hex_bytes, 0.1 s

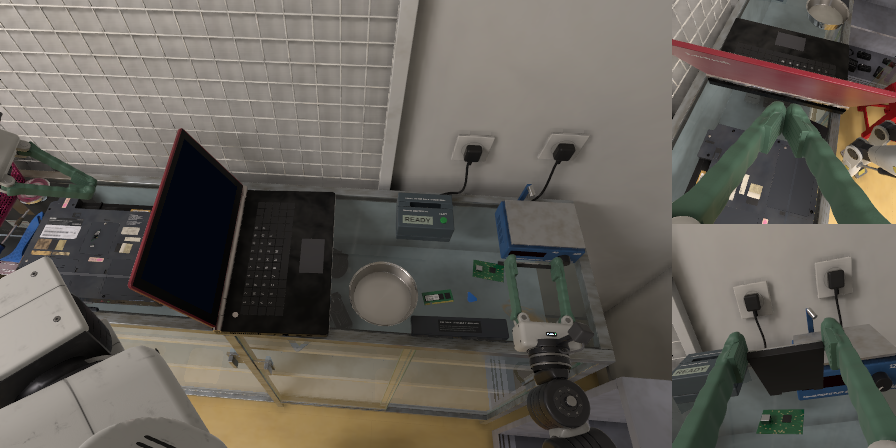R 368 739 369, 8 -3 100, 100 0 -8, 68. L -457 607 465, 79 62 5, 5 1 -100, 0. Camera 1850, -1 85 53, 100 1 0

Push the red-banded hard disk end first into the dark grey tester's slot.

800800800800800800852800800800800800800FFE
